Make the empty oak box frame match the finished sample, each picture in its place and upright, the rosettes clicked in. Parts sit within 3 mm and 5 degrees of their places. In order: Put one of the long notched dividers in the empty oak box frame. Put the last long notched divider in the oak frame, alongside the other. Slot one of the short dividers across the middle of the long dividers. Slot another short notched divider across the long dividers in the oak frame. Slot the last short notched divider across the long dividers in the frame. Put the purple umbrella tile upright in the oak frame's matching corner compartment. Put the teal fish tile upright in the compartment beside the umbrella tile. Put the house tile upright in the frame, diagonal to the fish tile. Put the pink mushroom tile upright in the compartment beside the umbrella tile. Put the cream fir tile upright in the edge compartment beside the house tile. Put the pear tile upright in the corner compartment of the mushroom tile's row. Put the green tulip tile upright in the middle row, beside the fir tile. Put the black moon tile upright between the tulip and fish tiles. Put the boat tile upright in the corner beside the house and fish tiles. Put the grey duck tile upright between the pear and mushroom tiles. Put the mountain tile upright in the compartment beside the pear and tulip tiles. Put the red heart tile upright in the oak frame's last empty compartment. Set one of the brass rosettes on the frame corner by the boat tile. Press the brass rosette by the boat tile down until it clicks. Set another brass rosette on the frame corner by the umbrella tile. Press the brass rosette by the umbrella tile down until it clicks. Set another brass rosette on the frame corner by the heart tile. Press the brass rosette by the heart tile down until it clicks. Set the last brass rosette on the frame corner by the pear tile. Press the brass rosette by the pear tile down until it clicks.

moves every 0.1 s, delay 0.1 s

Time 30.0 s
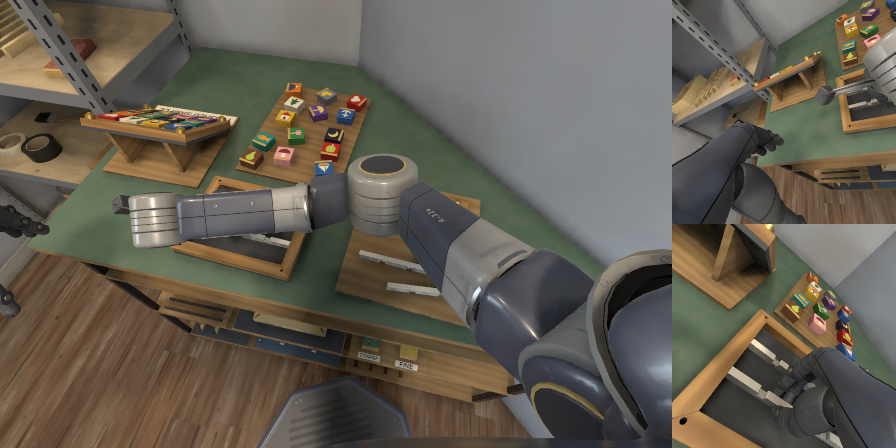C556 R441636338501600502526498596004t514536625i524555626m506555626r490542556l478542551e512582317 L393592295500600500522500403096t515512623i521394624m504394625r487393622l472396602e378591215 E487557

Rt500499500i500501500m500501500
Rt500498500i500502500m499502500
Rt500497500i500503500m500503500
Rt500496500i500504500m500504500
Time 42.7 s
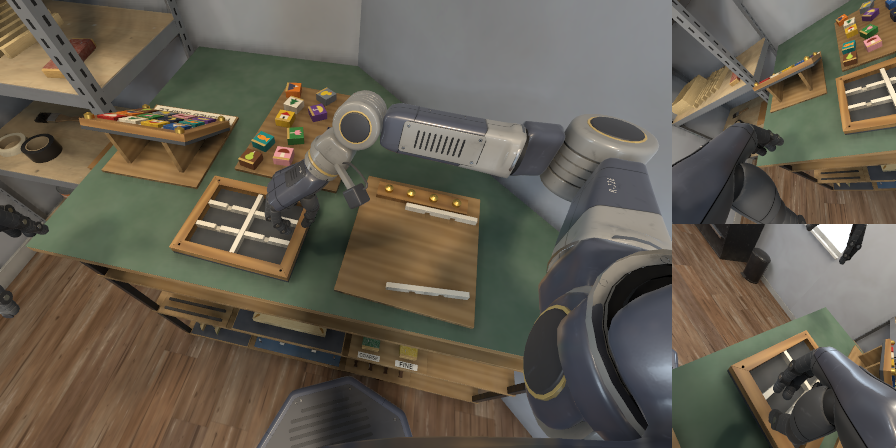C556 R480621329500600500403500474018t515530624i524564626m507563626r490541565l478540559e577570320 L393591295500600500522500403096t515512623i521394624m504394625r487393622l472396602e377591215 E487557

R559500474500465500500r500499501e529504479
R559500474500465499500e526498481
R560500475499466499500e523498481
R560501475499466499500l500499500e522495481
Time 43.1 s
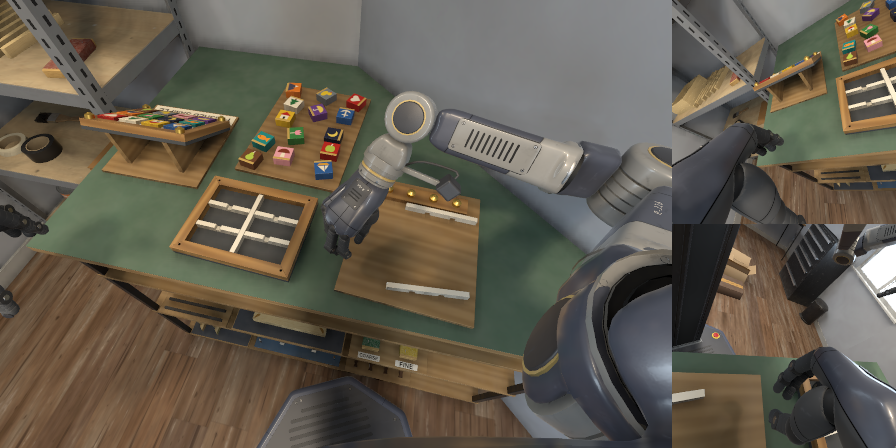C556 R505620318499600501429500430018t515530624i524564626m507563626r490540566l479540559e591573310 L393591295500600500522500403096t515512623i521394624m504394625r487393622l472396602e377591215 E487557

R560501475500466499500
R558502475500467499500
R549512479499472498500e516497482
R537523484499479498500e511494488
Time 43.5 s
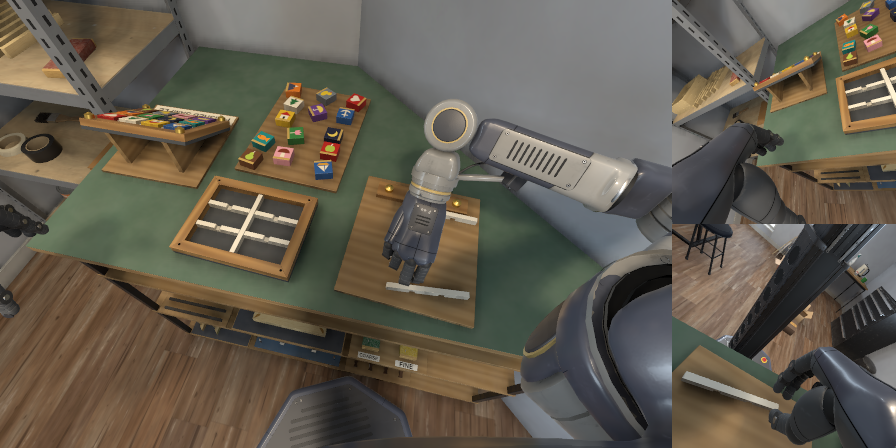C556 R530621307499600501470500405018t515530624i524564626m507563626r490540566l479539559e601571300 L393591295500600500522500403096t515512623i521394624m504394625r487393622l472396602e377591215 E487557

R521526491499488499500e505491496
R507522497500495499500e500495502
R501512499
R500503499500500500500
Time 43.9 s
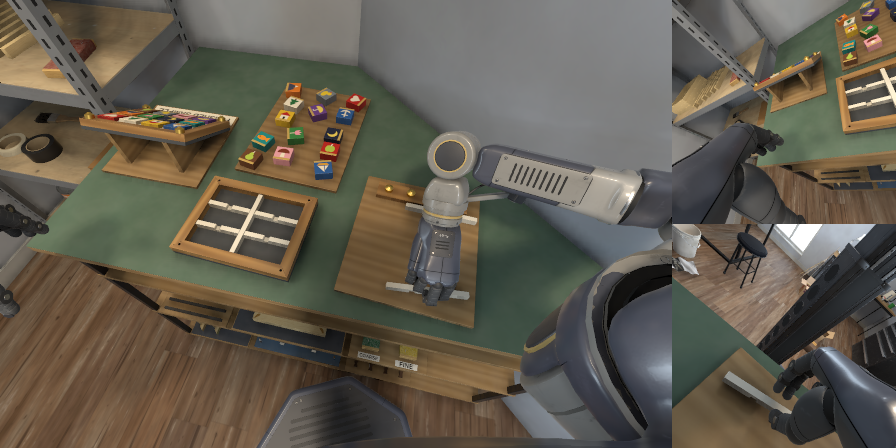C556 R538632304500600500486500401018t515530624i524564626m507563626r490540566l479539559e604569297 L393591295500600500522500403096t515512623i521394624m504394625r487393622l472396602e377591215 E487557

hold
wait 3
R500500499
hold
hold
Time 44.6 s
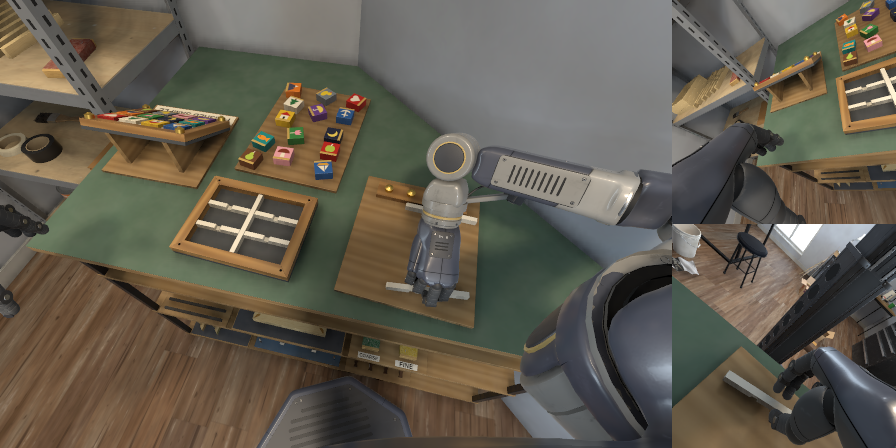C556 R538632304500600500485500401018t515530624i524564626m507563626r490540566l479539559e604569297 L393591295500600500522500403096t515512623i521394624m504394625r487393622l472396602e377591215 E487557

R499505498
R499511497500499500500
R500511498
R500508499
